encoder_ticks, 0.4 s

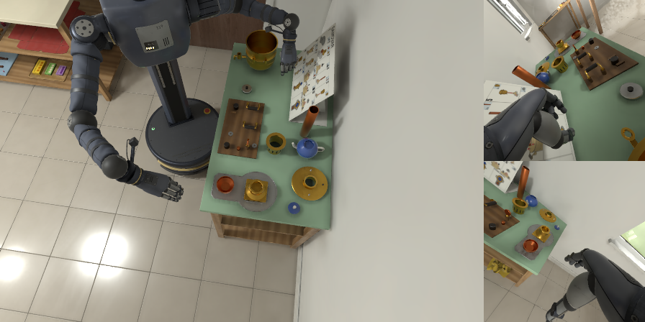R joints 65 25 -39 67 72 -83 -33, 666 -157 283, 0 0 -100, 51 86 0, 96, tips 15 -12 123, 21 106 124, 4 106 125, -13 107 122, -28 104 102. L joints -46 34 61 109 86 -78 -56, 231 538 137, 0 0 -100, -91 41 0, 20, tips 15 -23 124, 15 -71 125, 6 -43 74, -10 -40 66, -21 -39 59. Torso joints 720. Base. Camera 1086 -44 1313, -37 16 -92, 38 93 1
2790,2331,1606,2805,2863,1107,1669,96,15,-12,123,21,106,124,4,106,125,-13,107,122,-28,104,102,1523,2431,2739,3287,3032,1159,1413,20,15,-23,124,15,-71,125,6,-43,74,-10,-40,66,-21,-39,59,720,0,0,2048

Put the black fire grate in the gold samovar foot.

2790,2332,1605,2806,2862,1107,1670,96,15,-12,123,21,106,124,4,106,125,-13,107,122,-28,104,102,1480,2416,2814,3079,3111,1079,1131,20,15,-22,124,15,-71,125,6,-43,74,-10,-40,66,-21,-39,60,720,0,0,2048
